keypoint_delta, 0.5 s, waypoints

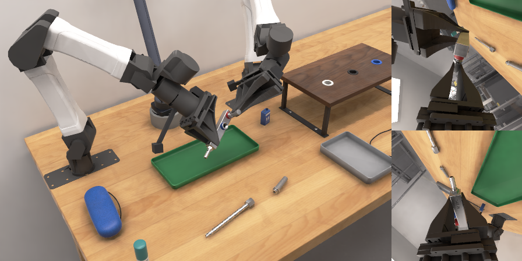R 9 657 838, 74 67 -6, -51 62 59, 22. L 72 597 885, -50 26 -83, 67 73 -17, 12. Camera 767, -3 59 80, 100 5 0

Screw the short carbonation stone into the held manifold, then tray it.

R500500500496505506506493494 L501497499516516495483481503
